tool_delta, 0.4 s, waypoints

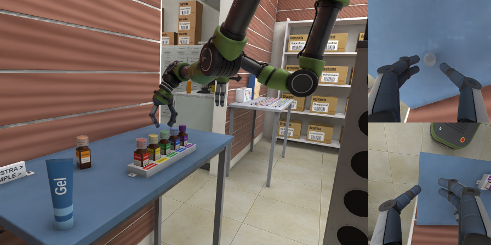R 177 146 1126, -2 100 -6, -30 -7 -95, 34, tips 0 -26 145, 12 25 147, -12 25 147. L -81 240 1052, 5 100 1, -92 5 -40, 40, tips 0 29 146, 12 -28 147, -12 -28 146. Base. Camera 1091, 1 22 98, 100 -4 0

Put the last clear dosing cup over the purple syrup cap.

R500501500500500500501t500500500i500501500m500500500 L496501529501500500499t500500500i500500500m500500500 B500500500
